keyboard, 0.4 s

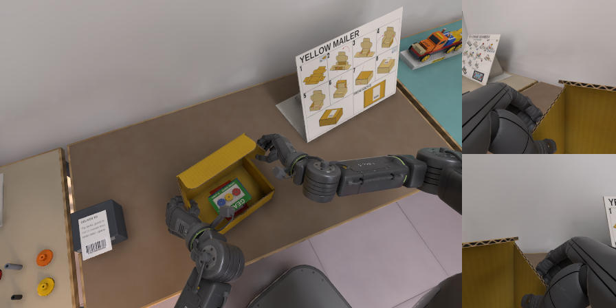R 59 614 327, -63 75 19, 9 -18 98, 16, tips 14 26 104, 17 57 105, 3 52 105, -10 50 102, -23 52 91. L -125 615 189, -1 75 66, 97 17 -18, 14, tips 14 -27 104, 17 -57 106, 4 -51 105, -10 -52 102, -22 -51 92. Base. Camera 793, -2 89 46, 100 3 0

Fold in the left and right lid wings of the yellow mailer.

R> d2 r22 w8 z25 thumb -1 -15 0 index 1 16 -1 middle 0 16 0 ring 0 11 1 little -1 16 1 L> a8 r22 z25 thumb -1 15 0 index 1 -16 -1 middle 0 -16 0 ring 0 -13 0 little 0 -13 0
